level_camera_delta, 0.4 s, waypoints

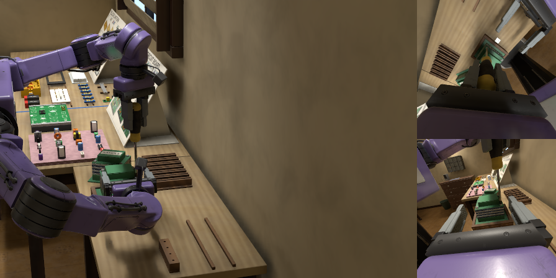R -195 669 1528, -27 0 96, 96 0 27, 94. L -178 558 1616, 0 100 0, -75 0 -66, 33. Base. Camera 1591, 1 35 94, 100 -2 0

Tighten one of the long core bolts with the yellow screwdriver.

R500500500 L501501501500505500467 B500500500
